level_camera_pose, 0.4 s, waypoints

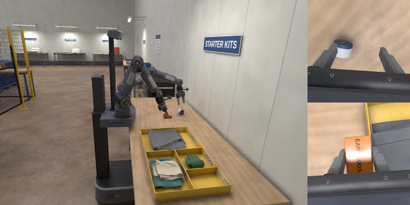R 137 613 1573, 45 89 6, 12 0 -99, 49. L 311 615 1958, 16 98 -14, -65 -1 -76, 85. Base. Camera 1594, 1 30 95, 100 -2 0
R534653643545589506512500401049 L578654739516598486435499424085 B500500500

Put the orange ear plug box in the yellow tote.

R534653643545589506512500401044 L573654750515598486432499427084 B506488474
